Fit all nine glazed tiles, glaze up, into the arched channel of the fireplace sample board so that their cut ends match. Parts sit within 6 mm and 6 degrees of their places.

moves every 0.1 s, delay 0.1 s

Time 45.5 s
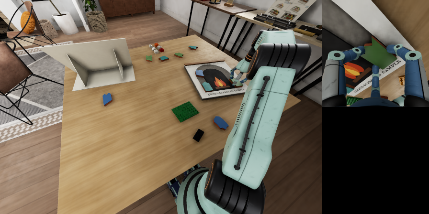C555 R625620393500600497538497408054t500467646i532518647m471518646e580542321 E474554

hold
Rt501509498m514496496
hold
Rt501507498i485492495m511497497
Rt500502499i495497499m504499499
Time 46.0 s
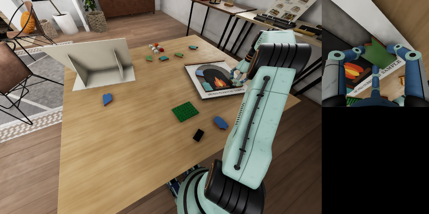C555 R625620393500600497538497408055t500466646i533518647m470518646e580542321 E474554

Rt500499500i501501500m499501500
Rt500497500i503502500m497502500
Rt500495500i504502500m496503500
Rt500494500i503502500m495503500
Ri501501500m496501501
hold
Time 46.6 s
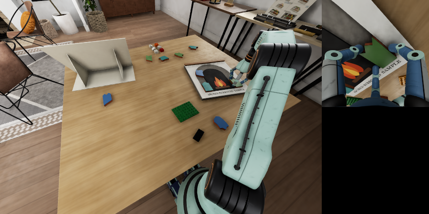C555 R625620393500600497538497408067t500460646i537521647m465521646e580542321 E474554

R500498500t500499501
R497488500
R493477499501499499500t500497501i502501500m498501500
R482471496506498496500t500497500
R472471494511498492500
